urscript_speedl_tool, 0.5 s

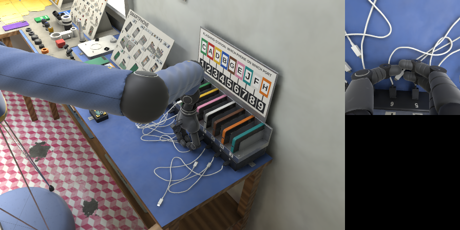R 75 996 949, 1 100 -2, -57 2 82, 0, tips 0 -13 159, 15 1 158, -15 13 160. Base. Camera 1001, 1 66 75, 100 -1 0

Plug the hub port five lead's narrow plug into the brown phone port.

speedl(in_tool([0.009, 0.001, -0.006, 0.00, 0.00, 0.15]), a=5)
rq_move(255)
set_thumb([0.000, 0.000, 0.000])
set_index([0.000, 0.000, 0.000])
set_middle([0.000, 0.000, 0.000])
set_base([0.000, 0.000, 0.000])
